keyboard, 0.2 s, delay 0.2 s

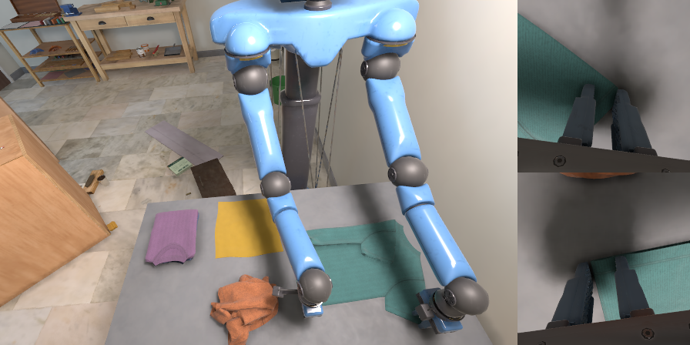R 94 829 205, -1 100 8, -10 -8 99, 27. L 422 829 159, 0 100 0, 10 0 -100, 22. Base. Camera 1643, -5 73 68, 100 6 0

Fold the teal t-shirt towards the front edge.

R> r1 w2 x11 L> w3 x10
